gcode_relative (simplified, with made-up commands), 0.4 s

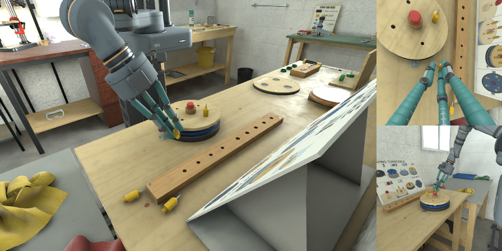R 545 -232 923, 28 40 -87, 59 65 48, 20. Base. Camera 911 -472 1213, -66 52 -54, 63 77 -3

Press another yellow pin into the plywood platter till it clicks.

G91 G1 X-7.7 Y11.6 Z14.5 A22.3 B11.0 C-19.2 S11.0
